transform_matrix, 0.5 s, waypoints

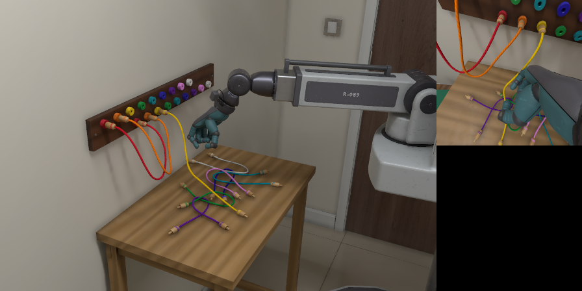R 611 262 205, -13 44 -89, 93 -25 -26, 12, tips 17 26 104, 18 69 105, 6 36 86, -8 31 78, -18 32 70. Base. Camera 79 1379 784, 36 -84 -42, -92 -40 1
matrix: 0.339 0.932 -0.128 0.611 0.861 -0.252 0.443 0.262 0.380 -0.260 -0.888 0.205; gripper: 0.012; thumb: 0.017 0.026 0.104; index: 0.018 0.069 0.105; middle: 0.006 0.036 0.086; ring: -0.008 0.031 0.078; little: -0.018 0.032 0.070
base: 0.000 0.000 0.000

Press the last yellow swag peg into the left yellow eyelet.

matrix: -0.193 0.936 -0.294 0.577 0.894 0.291 0.339 0.248 0.403 -0.197 -0.894 0.155; ring: -0.008 0.031 0.077
